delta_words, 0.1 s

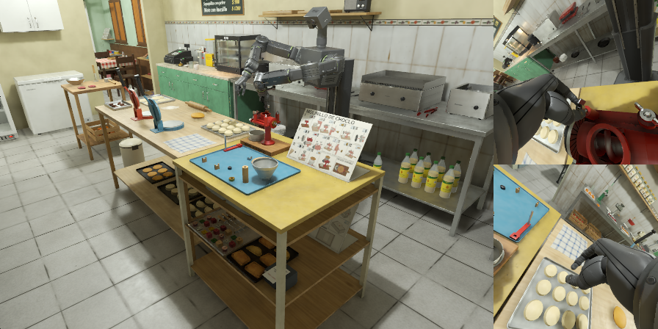R -53 485 2155, 0 100 -1, -88 0 -48, 5, tips 13 27 105, 13 52 105, 6 37 62, -8 34 55, -18 33 50. L 107 524 1971, 5 100 -2, -22 -1 -98, 3, tips 13 -28 104, 13 -50 105, 6 -38 53, -8 -36 47, -18 -35 43. Base. Camera 765, -1 42 91, 100 3 0

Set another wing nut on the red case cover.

R right 0 open 1t500500500i500500500m500500500r500500501l500500500 L down 8 away 1 tipaway 0 close 3t502486495i502513495m500500500r500500500l500500500 B500500500
